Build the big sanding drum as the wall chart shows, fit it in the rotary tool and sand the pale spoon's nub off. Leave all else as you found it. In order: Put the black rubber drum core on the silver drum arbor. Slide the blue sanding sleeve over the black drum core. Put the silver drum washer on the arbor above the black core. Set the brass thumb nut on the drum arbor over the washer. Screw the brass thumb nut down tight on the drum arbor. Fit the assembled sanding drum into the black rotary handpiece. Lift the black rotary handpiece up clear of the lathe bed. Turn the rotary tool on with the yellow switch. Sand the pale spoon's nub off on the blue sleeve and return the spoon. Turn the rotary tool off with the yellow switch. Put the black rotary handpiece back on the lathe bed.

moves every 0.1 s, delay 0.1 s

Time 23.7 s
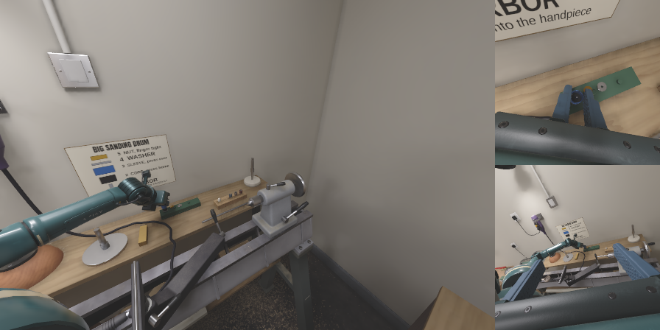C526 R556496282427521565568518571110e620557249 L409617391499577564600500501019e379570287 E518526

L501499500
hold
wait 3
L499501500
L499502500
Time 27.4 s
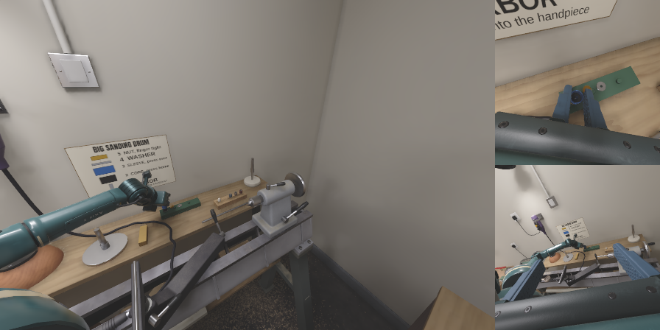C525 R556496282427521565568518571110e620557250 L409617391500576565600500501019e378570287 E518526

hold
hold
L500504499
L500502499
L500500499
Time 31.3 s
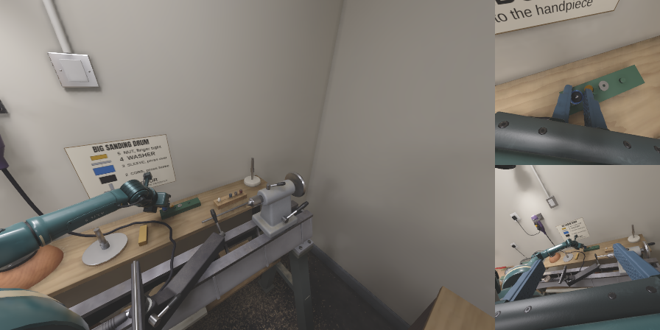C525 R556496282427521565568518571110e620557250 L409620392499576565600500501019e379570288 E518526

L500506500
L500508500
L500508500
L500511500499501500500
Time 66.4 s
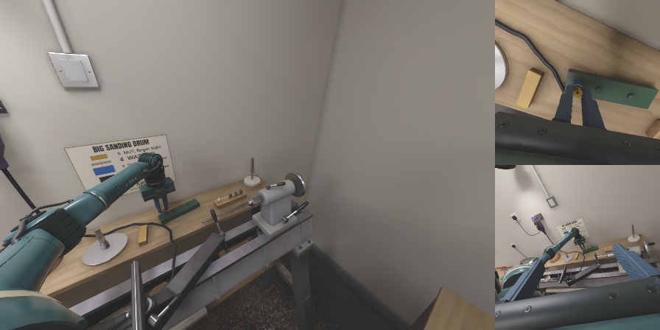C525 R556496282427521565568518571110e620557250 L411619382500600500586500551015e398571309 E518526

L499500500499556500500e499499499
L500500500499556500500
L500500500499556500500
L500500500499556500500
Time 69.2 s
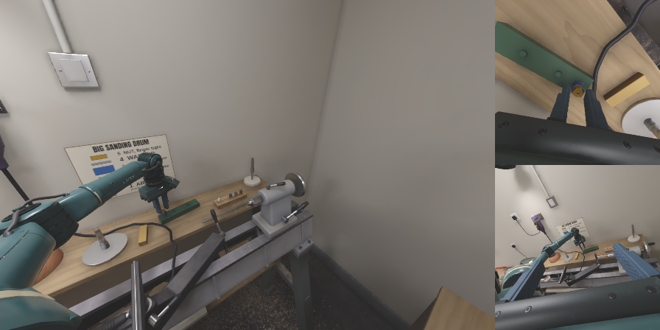C525 R556496282427521565568518571110e620557250 L411619383500600501471501404023e396568309 E518526

L500500499500451500500
L501500500501450501500
L500500500501450501500
L500500500501450500500
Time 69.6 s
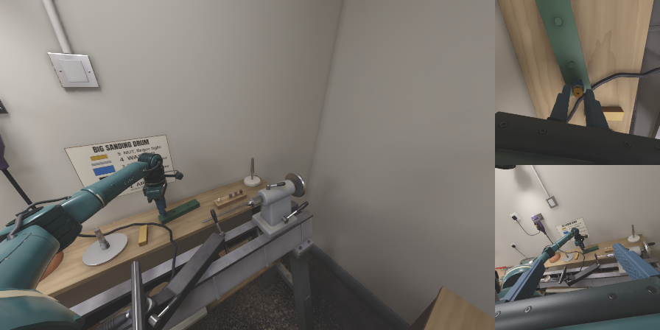C525 R556496282427521565568518571110e620557249 L411619382499600500543500410023e397569309 E518526

L500500500501450500500
L500500500501451500500
L500500500501451500500
L500500500501454500500
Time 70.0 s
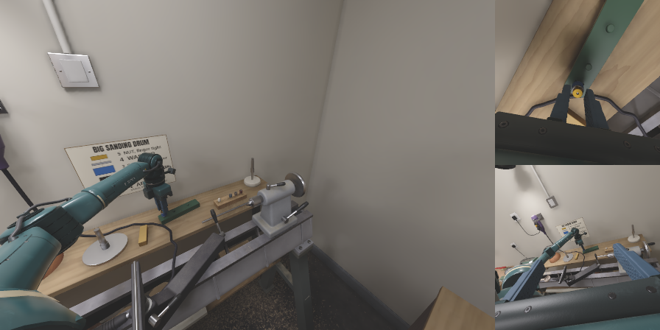C525 R556496282427521565568518571110e620557249 L411619382500600500592500462023e397570309 E518526

L500500500500471501500
L500500500500489500500
hold
L500500500500500500477
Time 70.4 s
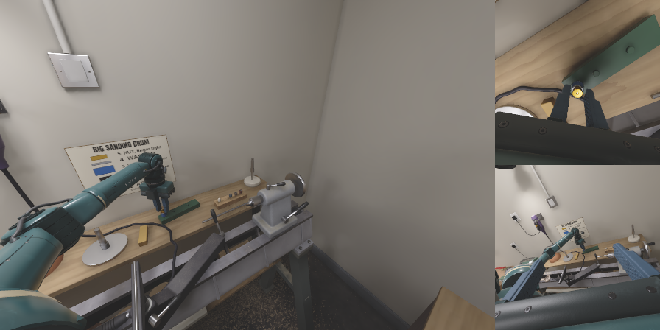C526 R556496282427521565568518571110e620557249 L411619382500600500599500487023e397570309 E518526

hold
hold
hold
hold
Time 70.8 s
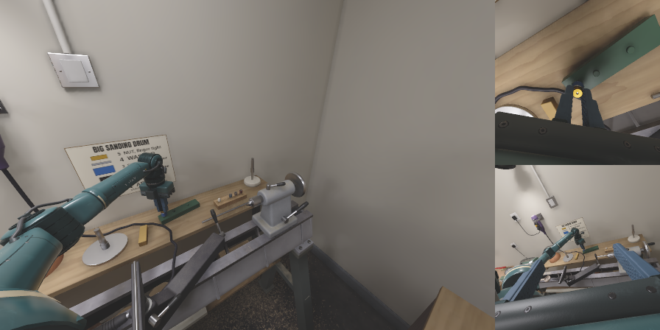C525 R556496282427521565568518571110e620557249 L411619382500600500599500487015e398570309 E518526

hold
L500500500500512500500
L500500500500524500500
L500500500500529500500
L500500500499529500500
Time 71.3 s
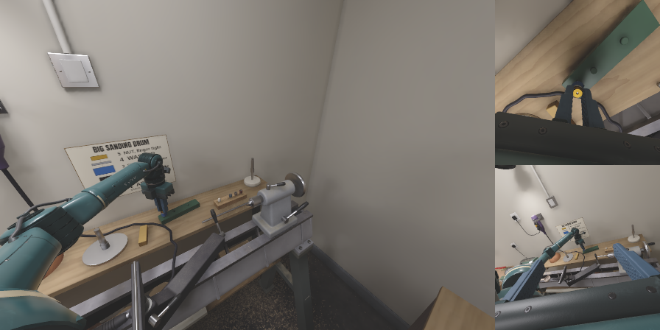C525 R556496282427521565568518571110e620557250 L411619382500600501592501460015e397570309 E518526

L500500500499528500500
L500500500499528500500
L500500500499529500500
L500500500499529500500
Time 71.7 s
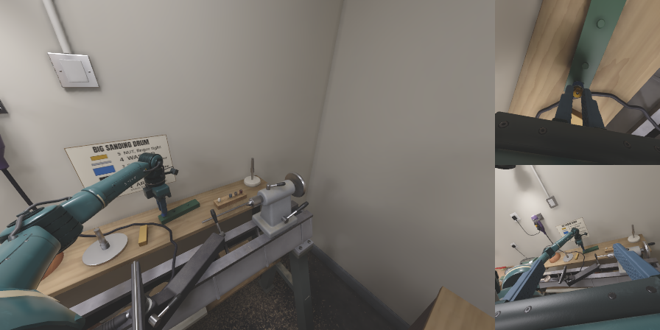C525 R556496282427521565568518571110e620557249 L411619383499600500567501426015e397569309 E518526

L500500500500529499500
L499500499500529499500
L499500499499528500500
L500500500499528501500
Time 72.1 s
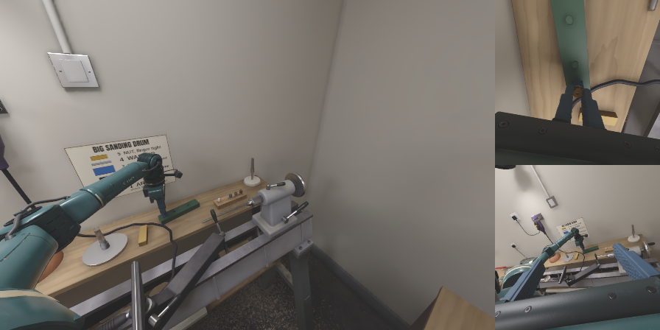C525 R556496282427521565568518571110e620557249 L411619382500600500530500405015e396568309 E518526

L500500500499529500500
L500500500499529500500
L500500500499529500500
L500500500500529500500
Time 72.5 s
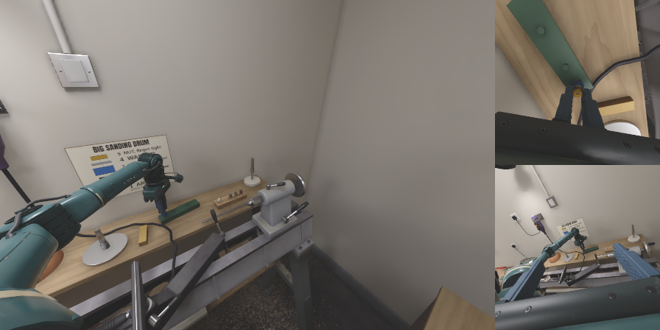C525 R556496282427521565568518571110e620557250 L411619382499600500488500401015e397568309 E518526

L500500500500529500500
L500500500500529500500
L500500500499529500500
L500500500499529500500
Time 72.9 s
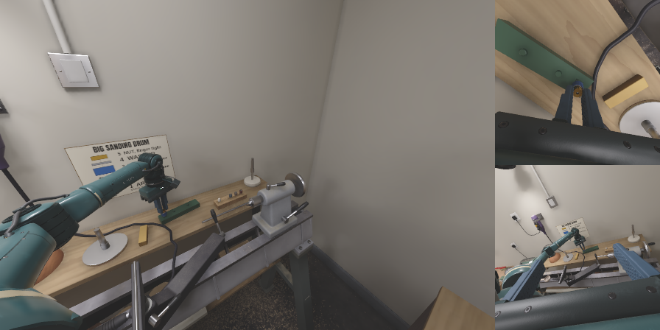C525 R556496282427521565568518571110e620557250 L411619382499600500448500415014e396567309 E518526

L500500500499529500500
L500500500499529500500
L500500500499529500500
L500500500500529500500
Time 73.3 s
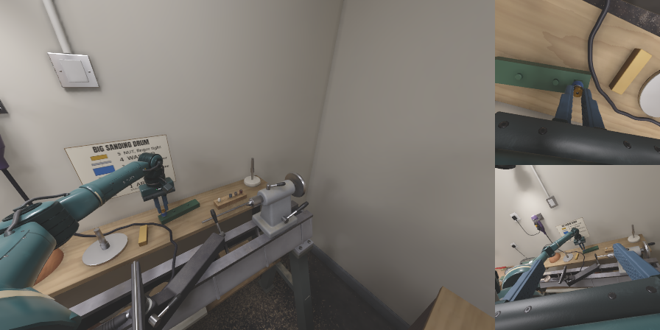C525 R556496282427521565568518571110e620557249 L411619382499600500417499444015e396566309 E518526

L500500500500529499500
L500500500499529500500
L500501500499529500500
L500501500500528500500
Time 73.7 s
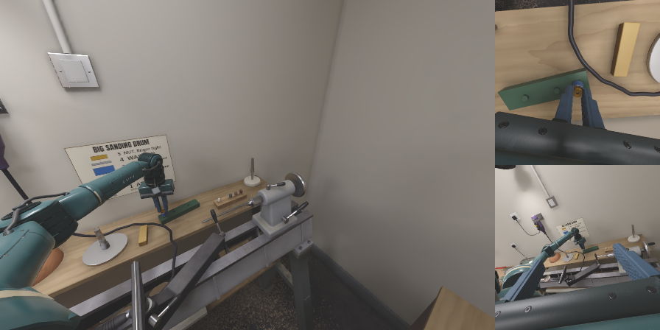C525 R556496282427521565568518571110e620557250 L411619382500600500401500483015e396566309 E518526

L500501500500518500500
hold
hold
hold
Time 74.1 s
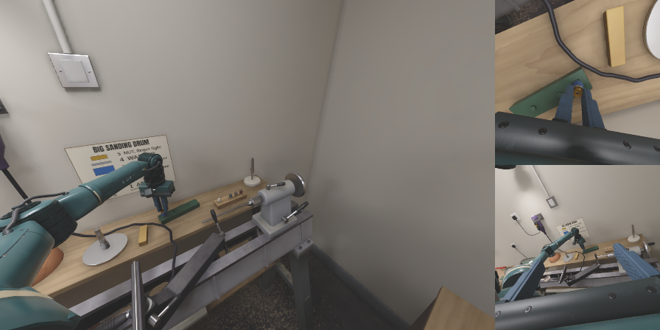C525 R556496282427521565568518571110e620557250 L411619382500600500400500499014e396566309 E518526

L500501500500500500510
L500501500500500500508
hold
hold
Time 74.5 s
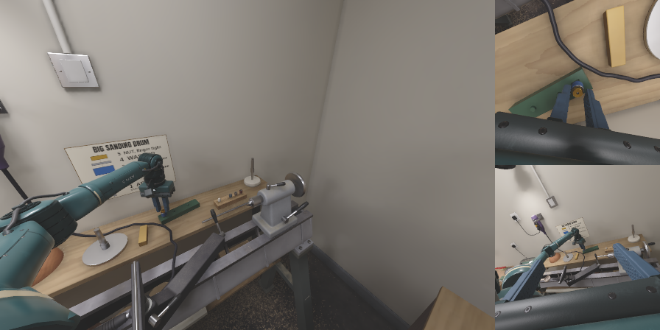C525 R556496282427521565568518571110e620557249 L411619382500600500400500499022e396566309 E518526

L499499500500499500500
L499500500500485500500
L500500500501465500500
L501500500501453500500
L500500500501450500500
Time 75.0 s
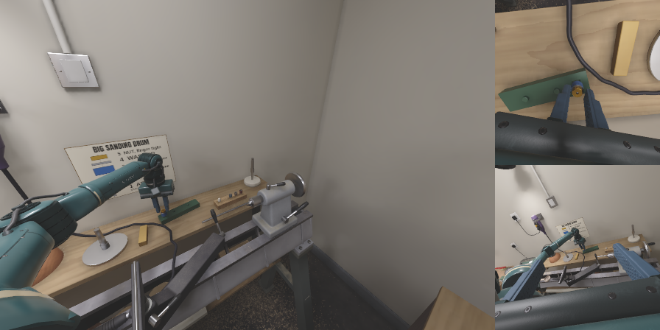C525 R556496282427521565568518571110e620557249 L411619382500600501409500458022e396566309 E518526

L500500500501450500500
L500500500501449500500
L500500500500449500500e503506501
L500500500500450500500
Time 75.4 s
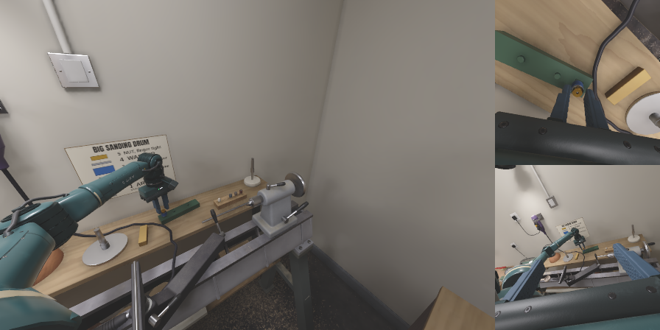C525 R556496282427521565568518571110e620557250 L411619382500600500472500404022e396567309 E518526

L500500500501450500500
L500500500501449501500
L500500500501449501500
L501500500501450500500
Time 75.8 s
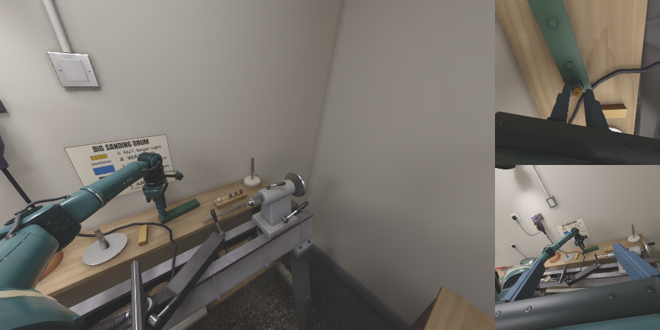C525 R556496282427521565568518571110e620557250 L411619382499600500536500407022e397568309 E518526

L500500500501450500500
L500500500501449500500
L500501500501449500500
L500501500501450500500
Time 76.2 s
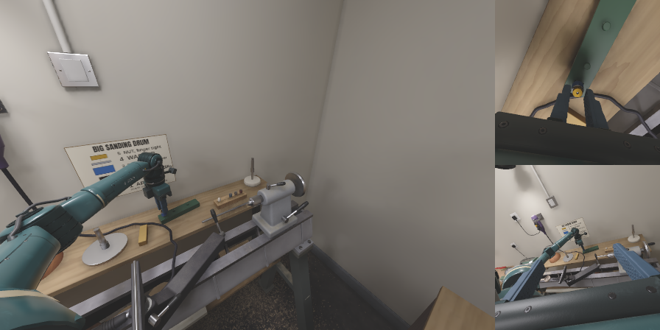C525 R556496282427521565568518571110e620557250 L411619382500600500590500456022e397569309 E518526

L500500500501465500500
L500499500500485500500
hold
L500500500500500500477
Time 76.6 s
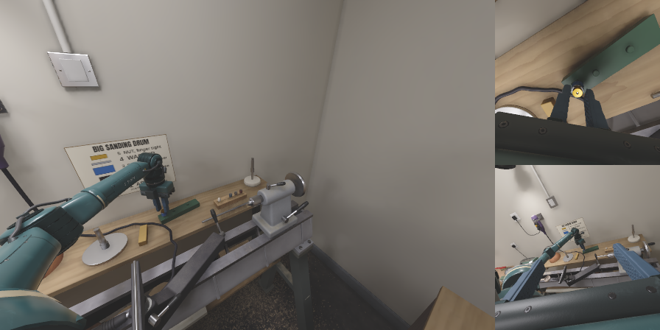C525 R556496282427521565568518571110e620557250 L411619382500600500599500487022e397570309 E518526

hold
hold
hold
hold
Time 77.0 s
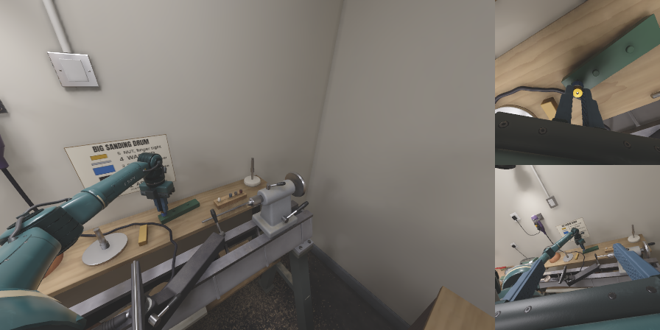C525 R556496282427521565568518571110e620557250 L411619382500600500599500487014e397570309 E518526

hold
L500500500500512500500
L500500500500524500500
L500500500499528500500
L500500500499528500500
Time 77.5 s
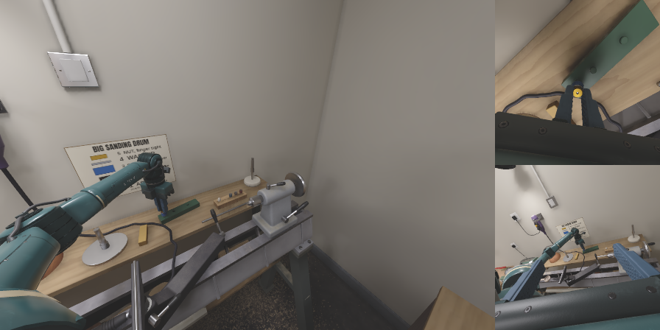C525 R556496282427521565568518571110e620557250 L411619382500600500592500460014e397569309 E518526

L500500500500529500500
L500500500500529500500
L500500500499529500500
L500500500500493500500
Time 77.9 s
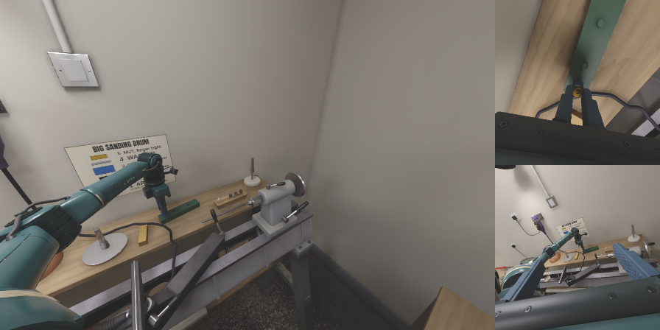C525 R556496282427521565568518571110e620557250 L411619382500600500567500426014e397569309 E518526

hold
hold
hold
hold
L500500500500488500500
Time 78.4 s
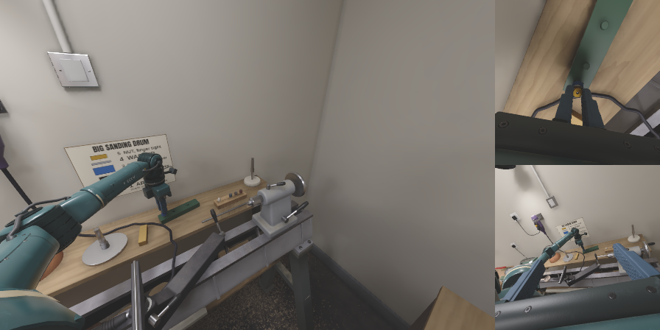C525 R556496282427521565568518571110e620557250 L411619382500600500579500438014e397569309 E518526

L500499500501478500500
L500494500501483500500
L500488500500493500500
L500483500
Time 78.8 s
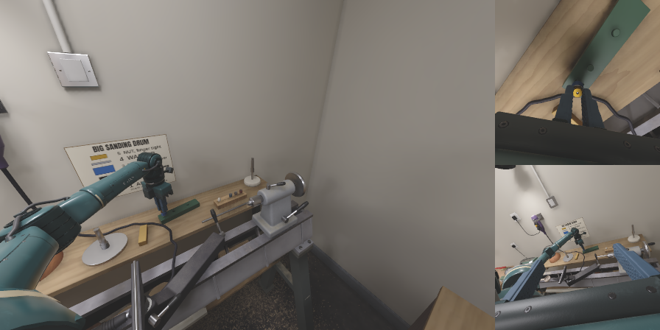C526 R556496282427521565568518571110e620557250 L411617382500600501590500457014e397568309 E518526

L500479500501500500500
L501471499506497499500
L501463498512493497500
L500455497519490496500
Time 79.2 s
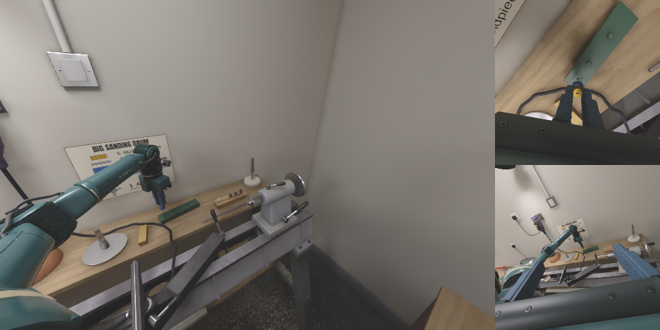C526 R556496282427521565568518571110e620557249 L411606382501600507592502460014e392565305 E518526

L500450496523488495500
L501447495525487494500
L503446494525487493500
L507446491525491492500
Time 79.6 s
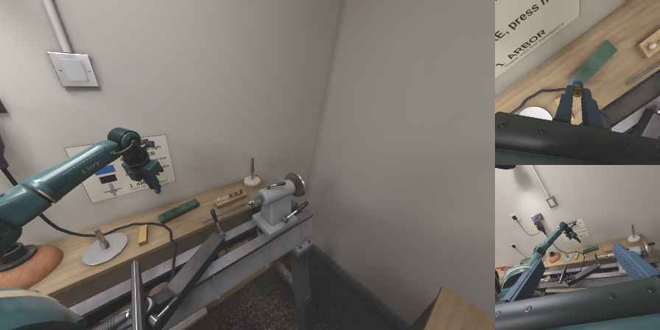C525 R556496282427521565568518571110e620557250 L411585380504591540598505479014e379558292 E518526

L512448488524497492500
L521454482520507491500
L530462477516516491500
L535474476511523492500
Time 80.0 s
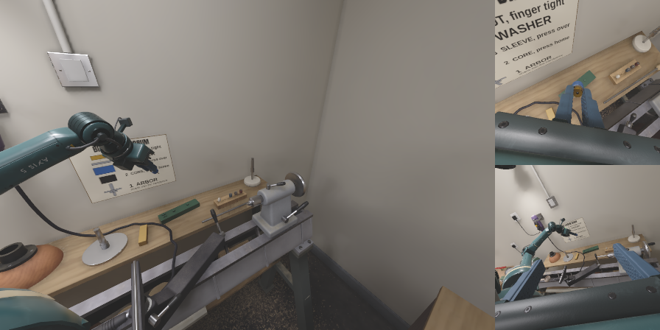C525 R556496282427521565568518571110e620557250 L418563373516573567598499479014e370546275 E518526

L536485475507528493500
L536491476504530494500
L535492475504530495500
L536493475504530496500
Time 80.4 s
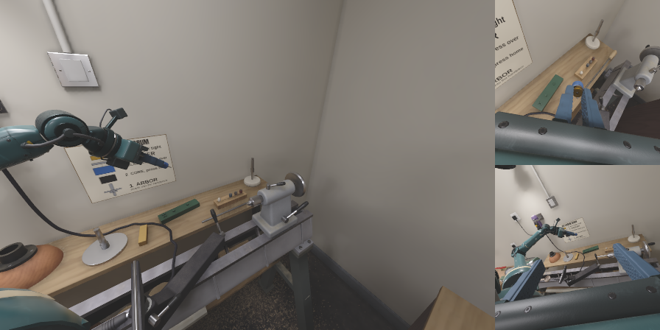C525 R556496282427521565568518571110e620557250 L434557362548563561581494442014e368541267 E518526

L535493474504529496500
L535493473503529496500
L534492473503529495500
L534492472504530495500
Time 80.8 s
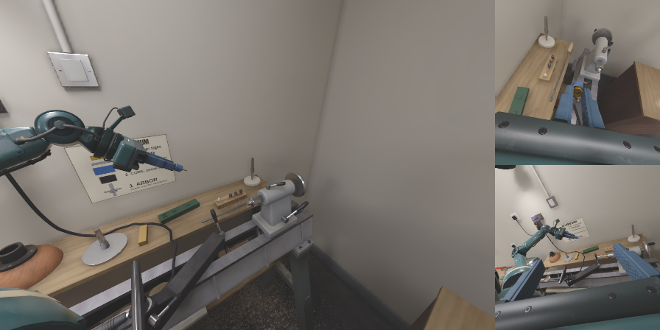C525 R556496282427521565568518571110e620557250 L449553351574556538549494413014e369544270 E518526

L533492472504530496500
L531493473504528496500
L529493474503526496500
L522494479502521497500
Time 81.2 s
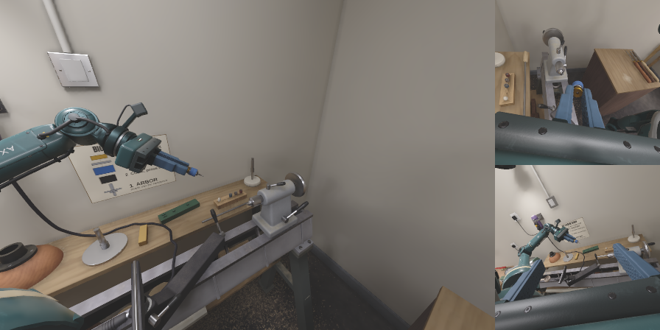C526 R556496282427521565568518571110e620557250 L462550339587549507509498400014e372550281 E518526

L515496486502515498500
L508498493501508499500
hold
hold
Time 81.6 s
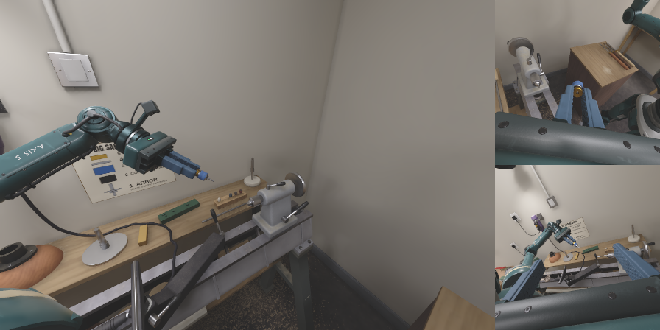C525 R556496282427521565568518571110e620557250 L468548333588547491490500401014e375552286 E518526

hold
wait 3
L500501501
hold
L501500500
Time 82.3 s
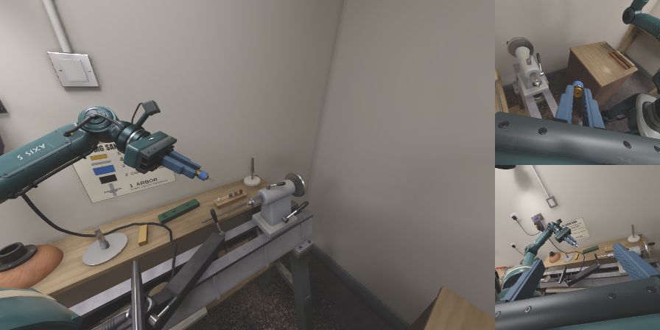C525 R556496282427521565568518571110e620557250 L468549334588547491490500401014e375552286 E518526

hold
hold
hold
B498500506
B494501516
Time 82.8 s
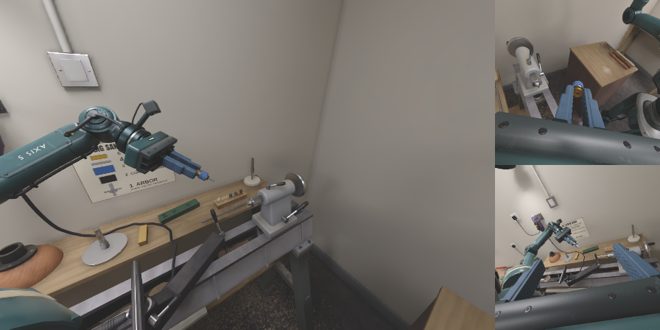C526 R556496282427521565568518571110e619557250 L468549333588547491490500401014e375552285 E518526

B490502527
B487503538
B483503548
B480503556
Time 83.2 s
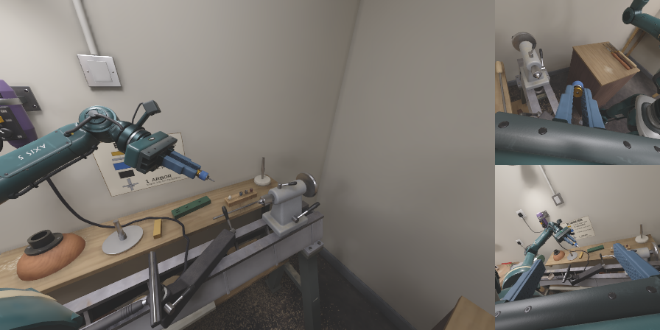C526 R556496282427521565568518571110e618557251 L468549333588547491490500401014e373552283 E518526

B477504564
B475504570
B473504575
B472504578
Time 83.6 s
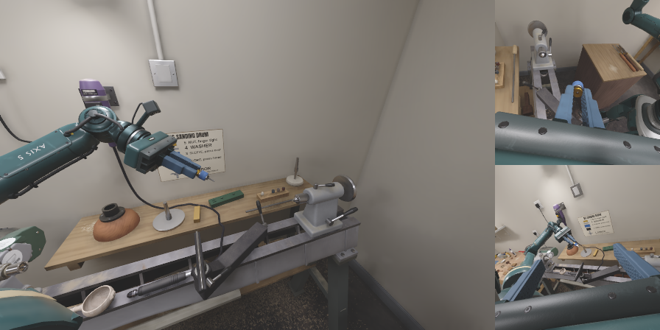C526 R556496282427521565568518571110e618557252 L468549333588547491490500401014e372552281 E518526

B472504579
B472504578
L500500500 B473504576
B474504573
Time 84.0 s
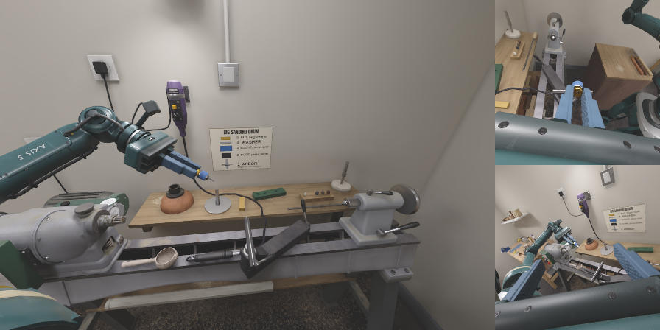C526 R556496282427521565568518571110e618557252 L468549333588547491490500401014e372552281 E518526

B476504568
B478504561
B481503553
B485502544
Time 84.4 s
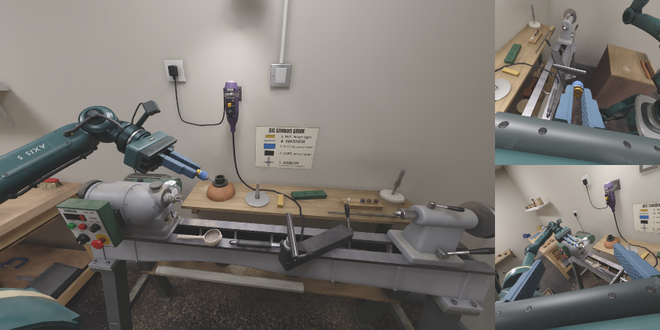C525 R556496282427521565568518571110e619557251 L468549333588547491490500401014e373552283 E518526

B488502534
B492502523
B496501512
hold
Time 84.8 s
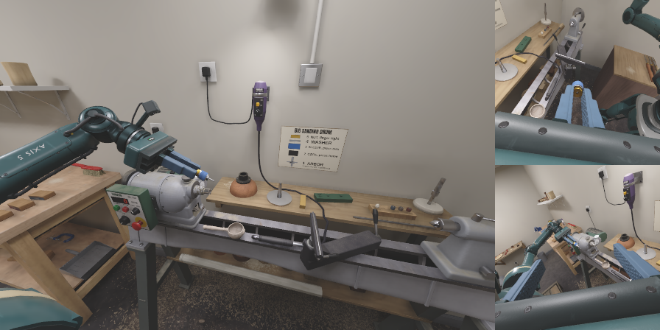C525 R556496282427521565568518571110e620557250 L468549333588547491490500401014e375552286 E518526

hold
hold
hold
hold
